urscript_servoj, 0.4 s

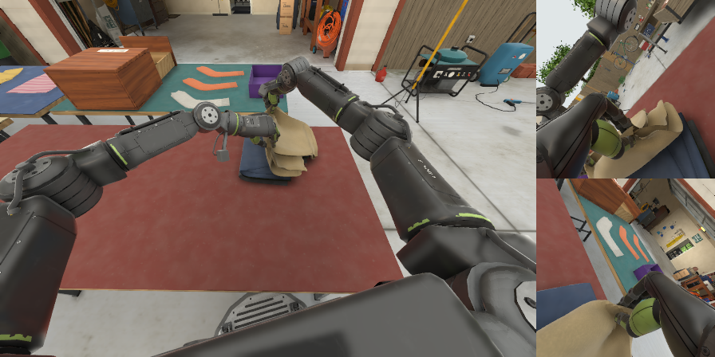R joints 83 22 -69 47 64 -51 1, 752 -190 939, 22 -5 -97, 91 36 19, 3, tips 17 30 124, 21 49 125, 4 48 126, -13 47 122, -28 49 109. L joints 84 14 -87 74 120 -34 -63, 542 -143 934, 29 -42 -86, 17 91 -38, 4, tips 14 -30 124, 22 -49 125, 5 -49 127, -13 -48 122, -28 -49 109. Torso joints 344. Base. Head -14 50. Camera 99 -20 1308, 62 -15 -77, -24 -97 0
servoj([1.4565, 0.3874, -1.2116, 0.8188, 1.1239, -0.8906, 0.0230]) # right
rq_move(246) # right
set_thumb([0.017, 0.030, 0.124]) # right
set_index([0.021, 0.049, 0.125]) # right
set_middle([0.004, 0.048, 0.126]) # right
set_ring([-0.013, 0.047, 0.122]) # right
set_little([-0.028, 0.049, 0.109]) # right
servoj([1.4662, 0.2494, -1.5152, 1.2996, 2.0901, -0.5958, -1.1067]) # left
rq_move(243) # left
set_thumb([0.014, -0.030, 0.124]) # left
set_index([0.022, -0.049, 0.125]) # left
set_middle([0.005, -0.049, 0.127]) # left
set_ring([-0.013, -0.048, 0.122]) # left
set_little([-0.028, -0.049, 0.109]) # left
set_torso([0.344])
set_base([0.000, 0.000, 0.0000])
set_head([-0.2440, 0.8726])

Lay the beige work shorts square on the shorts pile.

servoj([1.4250, 0.3202, -1.2269, 0.7563, 1.0918, -0.8360, 0.0436]) # right
rq_move(255) # right
set_thumb([0.020, 0.073, 0.102]) # right
set_index([0.018, 0.023, 0.111]) # right
set_middle([0.005, 0.035, 0.118]) # right
set_ring([-0.013, 0.046, 0.122]) # right
set_little([-0.028, 0.050, 0.109]) # right
servoj([1.4160, 0.3002, -1.5148, 1.3012, 2.1327, -0.6004, -1.2072]) # left
rq_move(255) # left
set_thumb([0.017, -0.051, 0.117]) # left
set_index([0.020, -0.036, 0.119]) # left
set_middle([0.005, -0.041, 0.122]) # left
set_ring([-0.012, -0.048, 0.122]) # left
